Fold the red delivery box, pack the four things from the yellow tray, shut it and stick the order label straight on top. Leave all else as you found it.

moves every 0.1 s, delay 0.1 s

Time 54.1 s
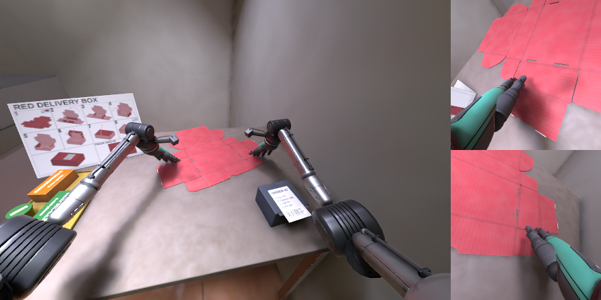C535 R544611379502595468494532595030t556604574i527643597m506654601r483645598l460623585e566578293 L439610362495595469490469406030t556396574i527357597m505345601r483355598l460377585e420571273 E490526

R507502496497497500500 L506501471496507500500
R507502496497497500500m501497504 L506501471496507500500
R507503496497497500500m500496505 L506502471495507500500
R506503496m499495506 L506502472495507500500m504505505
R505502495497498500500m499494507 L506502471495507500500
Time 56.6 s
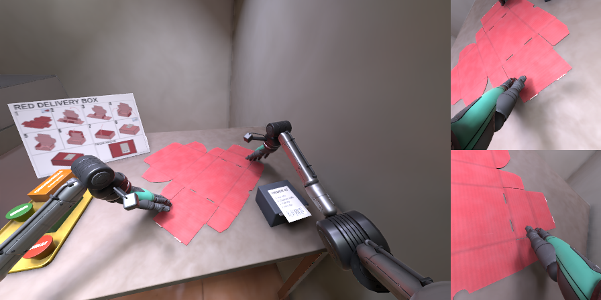C534 R539610370507594467483533593029t556604574i527643597m503651603r483645598l460623585e568583289 L440609308479593470450463421029t556396574i527357597m504347603r483355598l460377585e397585240 E490526

R479504490m506494506 L490503473498511500500
R478504490498498501500 L491503472499511500500
R476504493499498501500m506495505 L493503473499513500500m502504505
R474504496 L495503474499515500500m502504504
R473504498499498500500m505497504 L497503476499516500500
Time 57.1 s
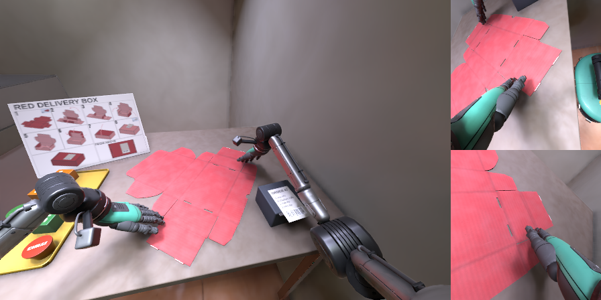C534 R528611367506595470482530594028t556604574i527643597m505650605r483645598l460623585e563586287 L435609294474594477433465434029t556396574i527357597m504348603r483355598l460377585e388581224 E490526

R472504499500497500500m505497503 L499504478499516499500m502503503
R471504498m505499501 L500504480499517499500
R471503498500498501500m505498503 L502503482499517499500
R471503499500498501500m505499502 L507503484499517500500m504502502
R472503500501498501500m504498502 L511503485498516500500m504501501
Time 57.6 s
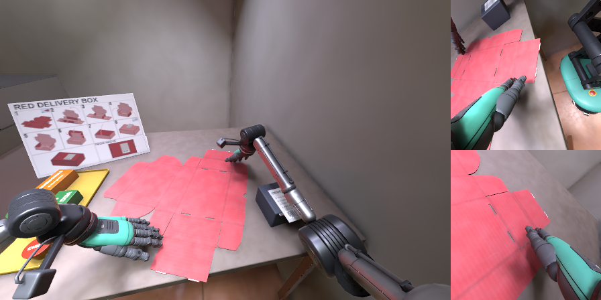C535 R516611367506596473480528594029t556604574i527643597m506653603r483645598l460623585e558586288 L436610286472595485418468452028t556396574i527357597m503349604r483355598l460377585e384577217 E490526

R472502499501498501500m503498502 L515503487498517499500
R472503498501498501500 L517503489499517499500
R472503497m502499501 L518502492499516499500m503500500
R474503496501498500500m502499500 L517502494499515500500
R482502497m502500500 L511501496499510500500m502499499
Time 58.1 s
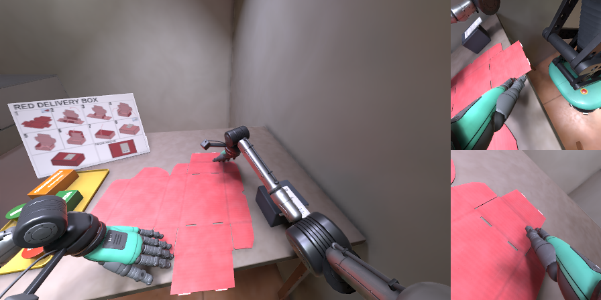C535 R501612366506597477478524595029t556604574i527643597m506652605r483645598l460623585e549585288 L444611281472596494407471478028t556396574i527357597m506349604r483355598l460377585e385579219 E490526

Rm501500499 L505501498m500499499
Lm500498499
Rm501500498 Lm499498498
Rm501500498 L500499500
Rm501501497 L500496501m498498498
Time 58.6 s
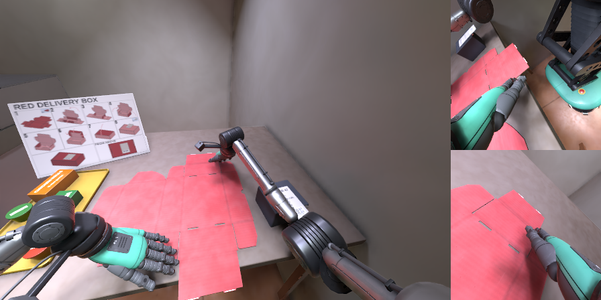C535 R499612366506597477477523595029t556604574i527643597m505651605r483645598l460623585e548585288 L446611281472596495406471482029t556396574i527357597m506347602r483355598l460377585e386580219 E490526

Rm501502496 L501492501500498501500m498499499
Rm501503495 L503487504500493499500
Rm501504493 L505485508501488498500
Rm500504492 L507485512501484497500m500501500
Rm500505491 L509487515502482497500
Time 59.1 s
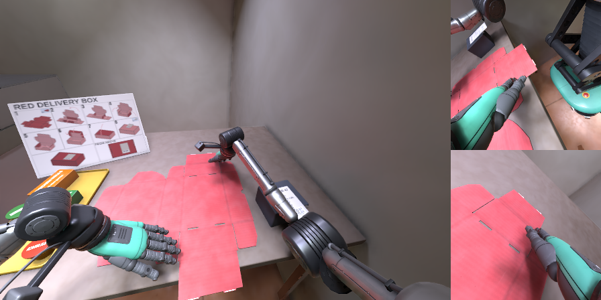C535 R499612366506597477477524594030t556604574i527643597m505655601r483645598l460623585e548585288 L448605284475596492409473468029t556396574i527357597m504346602r483355598l460377585e387581223 E490526

Rm500504493 L511492518502481496500
Rm499499502 L513498521503481496500
Rm499498504 L515504524504482497500
Rm499497505 L517508525504482497500
R500500500m500498504 L517509526504482497500
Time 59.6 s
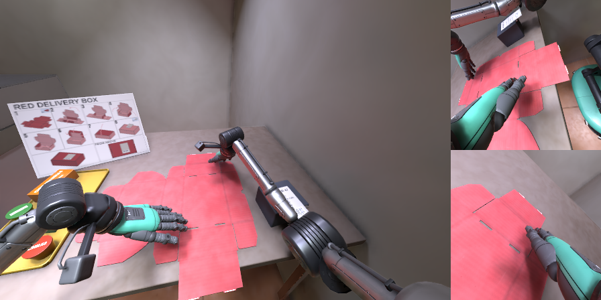C535 R499612366506597477477524594031t556604574i527643597m504655599r483645598l460623585e548585288 L455605295484598489423481439029t556396574i527357597m505347601r483355598l460377585e393586229 E490526

L517509526505482497500
L516508526505482497500
Rm500498502 L517508526505481496500
Rm500497503 L517509526504481496500
Rm500498502 L517509525504482497500
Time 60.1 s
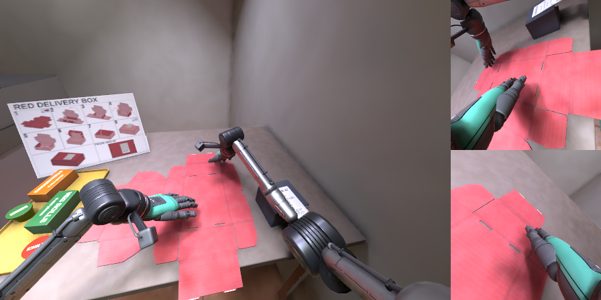C535 R499612366506597477477524594030t556604574i527643597m504653602r483645598l460623585e548585288 L464609308494600492447490416029t556396574i527357597m505347601r483355598l460377585e402593234 E490526

Rm500500499 L515510523504484497500
Rm500500499 L513510519504486498500
L509512514503490498500
Rm500499501 L506512509502494499500
L502513503
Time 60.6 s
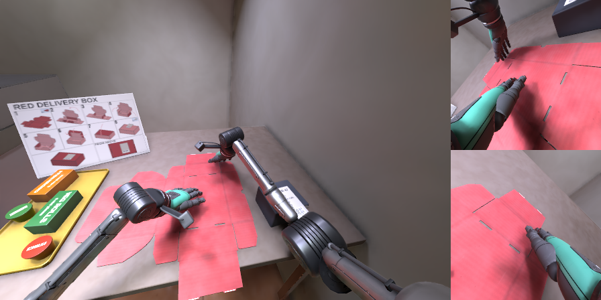C535 R499613366506597477477524594030t556604574i527643597m504654601r483645598l460623585e548585288 L470614317499600496466496406029t556396574i527357597m505347601r483355598l460377585e410597237 E490526

L501512500
Rm500498502 L500509500
hold
Rm500498502 Lm500500501
Rm500498502
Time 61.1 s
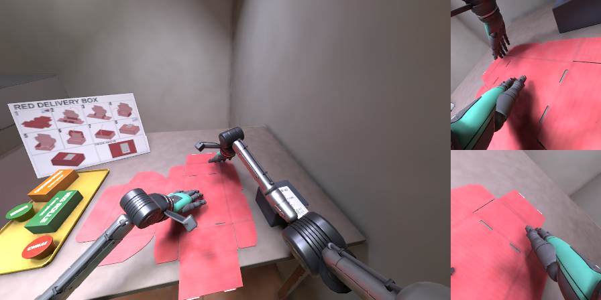C534 R499612366506597477477524594029t556604574i527643597m504653602r483645598l460623585e548585288 L470618318499600498467497406030t556396574i527357597m505346600r483355598l460377585e410598236 E490526

Lm500501502
R500501500m500499502 Lm500503504
R500502499m500499502 L500502499
Lm500502503
R500502500m500500501
Lm500502503
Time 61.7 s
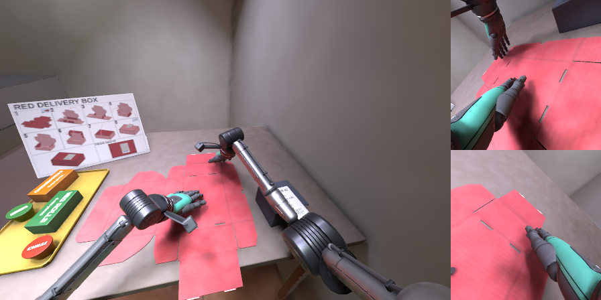C534 R499613366506597477477524594030t556604574i527643597m504653602r483645598l460623585e548585288 L470618318499600498467498406030t556396574i527357597m504344599r483355598l460377585e410598235 E490526

Lm500503504
Rm500497503 Lm500504504
Rm500496504 Lm500504505
Rm500497503 Lm500504504 B499500500
Rm501500500 B492500500
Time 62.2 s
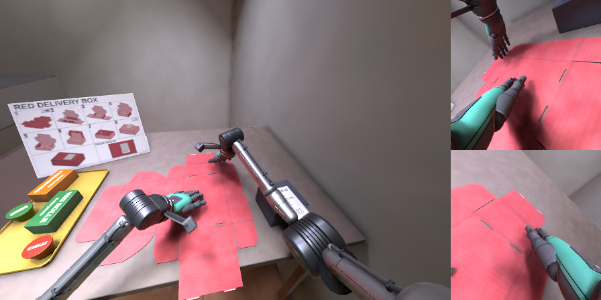C535 R499613366506597478477523595029t556604574i527643597m504653603r483645598l460623585e548585288 L470618318499600498467498406030t556396574i527357597m504344600r483355598l460377585e410598235 E490526

Lm500503503 B478499500
Rm501500500 Lm501506506 B462499500
R502498494m500498503 Li500501501r500504503 B450498500
Li500500501r500504503 B442498500
Rm500497503 Lm502506507r500501501 B439498500
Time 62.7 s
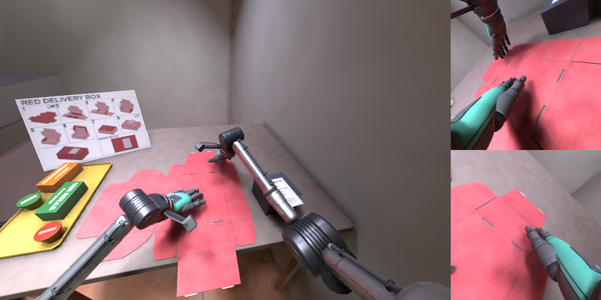C535 R499613366506597477477523594031t556604574i527643597m504656599r483645597l460623585e549585284 L470618318499600498467498406030t556396574i527357597m503345600r483357599l460377585e411598232 E490526

Rm500497503 Lr500498498 B441498500
Lr500498498 B449498500
Rm501496504 Lm502507507 B461498500
Rm501496504 L500503501498500500500m503507507 B475499500
Lm503507507
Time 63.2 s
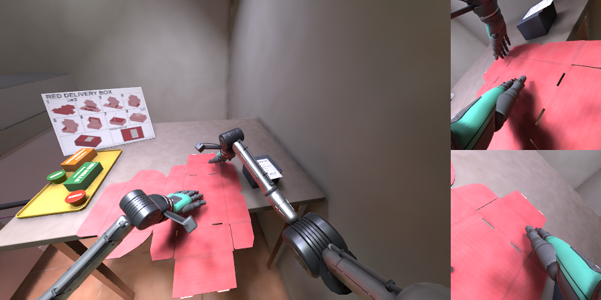C534 R499613366506597477477524594030t556604574i527643597m504654601r483645598l460623585e548586289 L470618318499600499467498406029t556396574i527357597m504347602r482355598l460377585e409598237 E490526

Rm501497503 L499504503m502505505
Rm502496504 Lm502505505
Lm501504505
hold
hold
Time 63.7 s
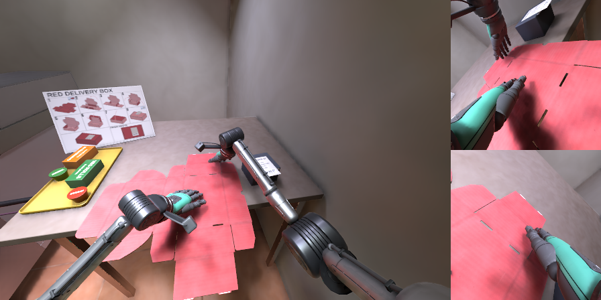C534 R499613366506597478477523595028t556604574i527643597m504651604r483645598l460623585e549586288 L470618318499600499467499406029t556396574i527357597m506348603r482355597l460377585e410598235 E490526

Rm502498503 Lm500504505
Lm500504504
Rm502498502 Lm499504504
Rm502500500 Lm499503503
R500501501500500500500 L500500501500500500500
Rm502499501 Le509506496
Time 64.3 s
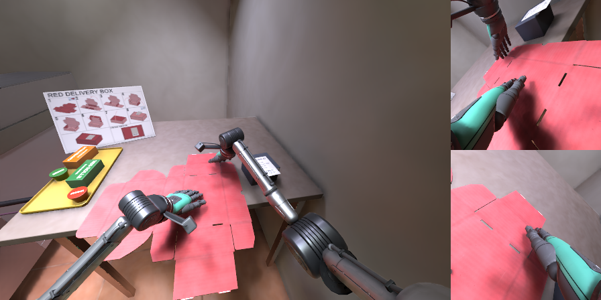C534 R499613366506597478477523595029t556604574i527643597m504652603r483645598l460623585e549586288 L470618318499600500467499406029t556396574i527357597m505348603r482355597l460377585e409598235 E490526

Rm501500501 Le522514493
R500500500m501500500 Lm499501501e532519490
Rm501501499 Lm499500500e536519489
Rm500501499 Le538516489
L500502500m499500500e534512491
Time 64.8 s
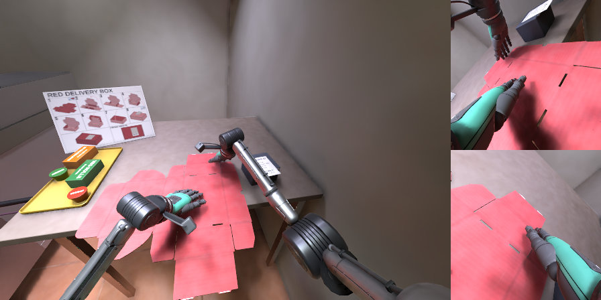C535 R499613366506597478478522595029t556604574i527643597m505653603r483645598l460623585e549586288 L470617318500600500467500406028t556396574i527357597m505349604r482355597l460377585e420604230 E490526

Lm499500500e520507495
Rm500499501
Rm500498502 L499501500m500500501
Lm500500501
Rm499500500 Lm500501500
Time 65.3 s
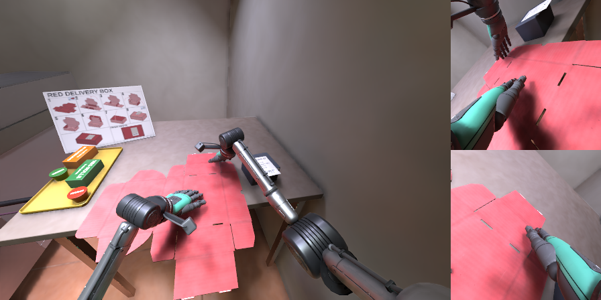C535 R499613366506597478477523595030t556604574i527643597m505653602r483645598l460623585e549586288 L470617318500600500467500406029t556396574i527357597m504347602r482355597l460377585e429608227 E490526

Rm500501499 Lm500500499
Re491503496 Lm501500500
Rm500499500e485505493 Lm500500499
Rm500499500
Lm500500499
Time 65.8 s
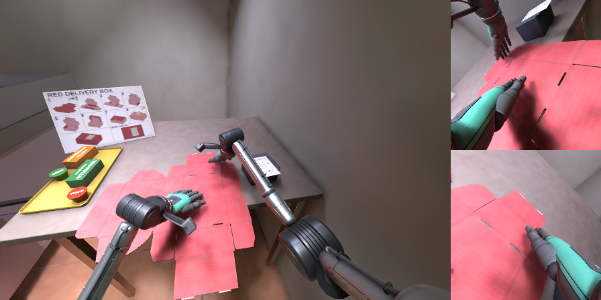C535 R499613366506597478477523595030t556604574i527643597m505654602r483645598l460623585e545587286 L470618318500600500467500406029t556396574i527357597m504347603r482355597l460377585e429608227 E490526

Rm500500501 Lm500499498
Lm500499498
Lm500499498
Rm500501499 Lm501499497
Rm499500500 L500502500m501499497
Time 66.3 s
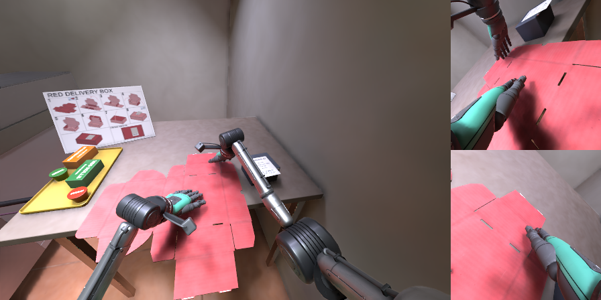C535 R499613366506597478477523595030t556604574i527643597m505654602r483645598l460623585e545587286 L470618318500600500467500406029t556396574i527357597m504347603r482355597l460377585e429608227 E490526

Rm499499501 L500504500m500498496
Rm500501499 L500507500m500497494
Rm500499500 L500508500m500497494
L500507500m500498495
Lm500498494
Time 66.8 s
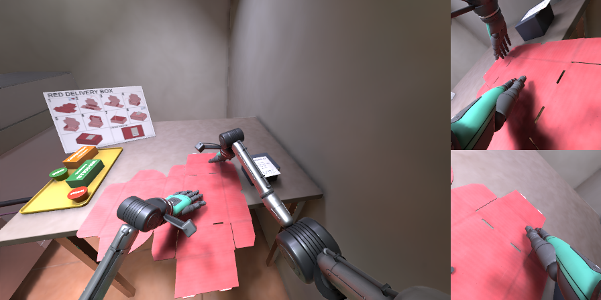C534 R499613366506597478477523595030t556604574i527643597m504654601r483645598l460623585e545587286 L470619318500600502467501406031t556396574i527356597m504344599r482355597l460377585e429608226 E490526

Rm500499501 Li500501501
Rm500499502 Li500501501m500498494
Li500501500m500499498
L500504500m500502505
Rm501498502 L500506500m500504507r500501502
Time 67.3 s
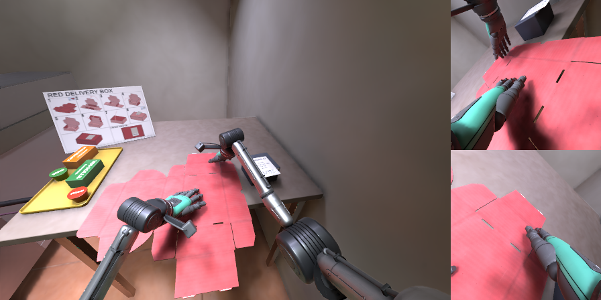C534 R499613366506597478477523595030t556604574i527643597m504654601r483645598l460623585e545587286 L470620318500600501467501406032t556396574i527356595m504341593r482354596l460377585e429608226 E490526

Rm501499501 L500508500
Rm501499501 L500509499i500500501r500502503
L500509500i500500501m500504505r500503503
Rm501498502 Li500501502m500505507r501504505
Li500503504m500505508r501504504
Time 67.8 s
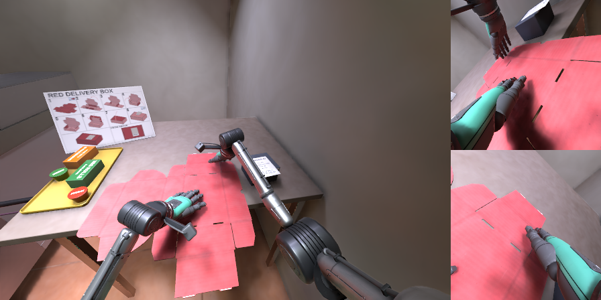C534 R499613366506597478478523595030t556604574i527643597m504654601r483645598l460623585e545587286 L471621319500600504467504406033t556396574i527354594m504342595r482353595l460377585e429608225 E490526

Li500503503m500506508
Lm500507509
L499508499i500503503m500507509
L499510499i500504504m501508510r501504504
L499511499m501509511
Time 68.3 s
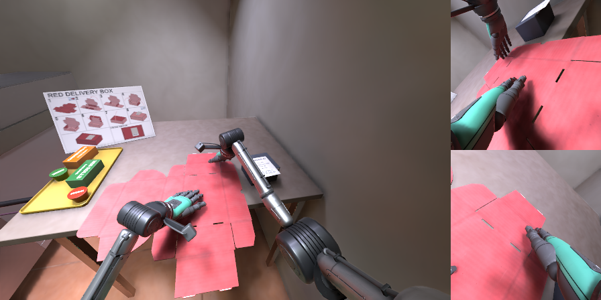C534 R499613366506597478478523595030t556604574i527643597m504654601r483645598l460623585e545587286 L470621319501600505467505406032t556396574i527355595m504342596r482354596l460377585e428608224 E490526

Rm501498503 L499512499
Li500504505m500510512r500504505
Lm500511512r500503504
Rm501499501 Lm500511513r500504505
Rm501498502 Lm500512513r501505505
Li499504505m500513514r501505505
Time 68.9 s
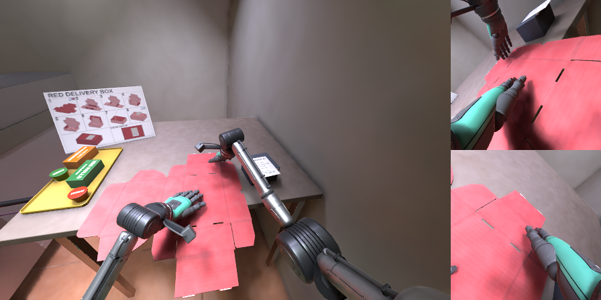C534 R499613366506597478478523595030t556604574i527643597m504654602r483645598l460623585e545587286 L471621319501600506467506406032t556396574i527356596m504343597r482355596l460377585e428608224 E490526

R500499501m501498502 Li499505505r501505505
R500496501 L499513498i499505505m500515515r501505506
R500491500e503497504 Lm501515516
R501484496m500499501e509496505 Li499505506m501517516r501505506
R505481487501499500500m499501499e520499503 Lm501517517r501504505
R511482473503497501500e536507496 Lm500518517
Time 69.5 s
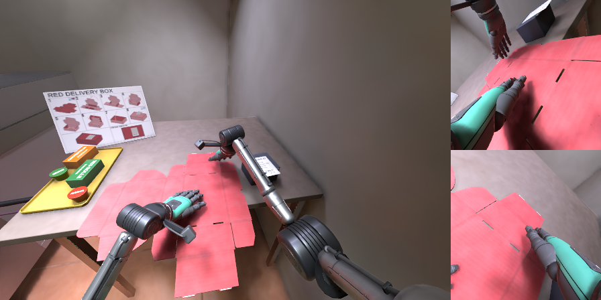C534 R499608364506597478477522595029t556604574i527643597m505652604r483645598l460623585e549586287 L471621319501600507467507406031t556396574i527357597m504344599r482355598l460377585e428608223 E490526

R518488460505494502500e545517484 L499514497m500518517
R524496452506491504500m500501499 Li500504505r500504504
R528501450508490504500 Lm501519518r500503503
R529504449508490504500 Li500503504
R529505449508489504500 Li500503503m501520518r501503504
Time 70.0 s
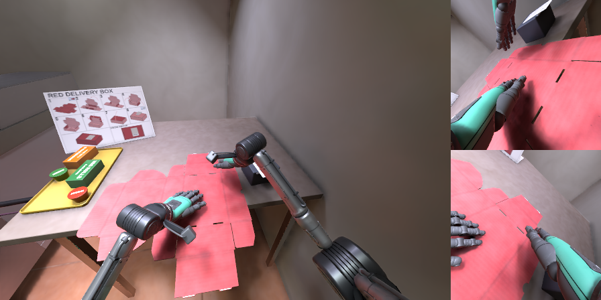C534 R510604343503600492464509593030t556604574i527643597m504654602r483645598l460623585e572597271 L471621319502600508467508406030t556396574i527357598m504345599r482355598l460377585e428608223 E490526

R529505450508489504500 Lm501520519
R529506452508489504500 Lm501521519
R529507458508488504500 Lm501521519r501506506
R529509466507486505500 Lm501521519r501506506
R529511476506485505500 Lm501522519r501506505
